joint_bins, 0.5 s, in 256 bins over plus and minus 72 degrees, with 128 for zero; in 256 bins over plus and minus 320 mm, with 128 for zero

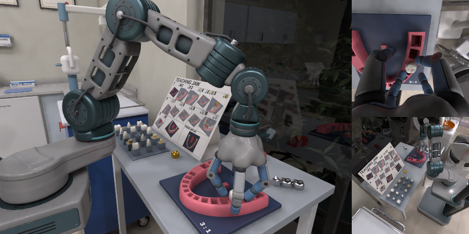R joints -22 72 27 98 -3 56 86, 478 -236 59, 0 3 -100, -69 -72 -3, 85, tips 0 -60 164, 28 0 157, 0 44 163, -28 0 157. Torso joints 591. Base. Camera 143 -542 383, 46 84 -30, 87 -49 0

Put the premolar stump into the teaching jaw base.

128 128 128 128 128 128 128 236 128 112 123 128 128 128 128 137 128 128 128 128 128 128 128 128
